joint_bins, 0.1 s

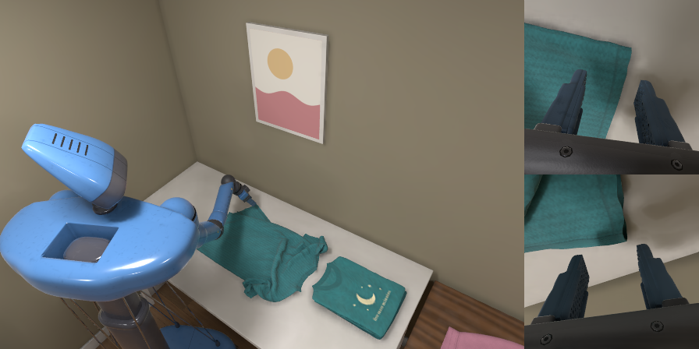R joints -1 38 62 -25 -83 52, 717 -299 867, 28 -41 -87, 79 62 -4, 50. L joints -38 11 109 1 -111 10, 424 -54 861, 12 -12 -99, 47 88 -5, 50. Torso joints 639. Base. Camera -709 -732 2286, 75 19 -64, 18 -98 -8

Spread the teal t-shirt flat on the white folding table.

128 131 117 126 134 132 135 129 129 121 131 129 128 135 128 128 128 128
